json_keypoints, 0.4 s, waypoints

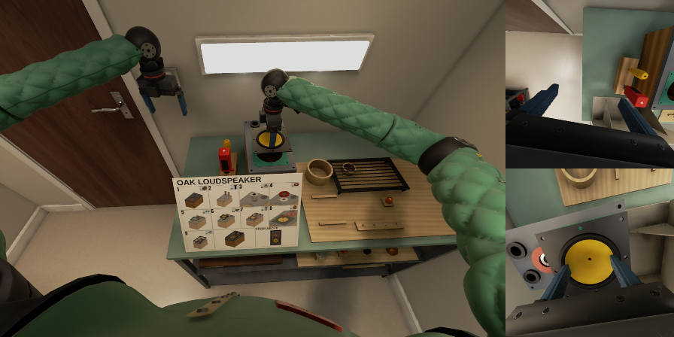R 722 21 260, 0 0 -100, -98 -22 0, 73. L 705 392 355, 0 0 -100, 0 -100 0, 110. Base. Camera 142 15 780, 62 8 -78, 13 -99 0
{"right": {"points": [722.6, 21.8, 380.2, 767.7, 31.4, 260.1, 677.2, 11.0, 260.2]}, "left": {"points": [705.8, 392.2, 475.0, 705.4, 327.0, 355.1, 705.4, 457.0, 354.9]}, "base": [0.0, 0.0, 0.000]}

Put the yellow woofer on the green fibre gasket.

{"right": {"points": [722.9, 20.6, 368.7, 772.5, 31.2, 248.6, 673.1, 8.8, 248.8]}, "left": {"points": [705.4, 391.6, 475.3, 705.2, 326.6, 355.4, 705.2, 456.6, 355.3]}}
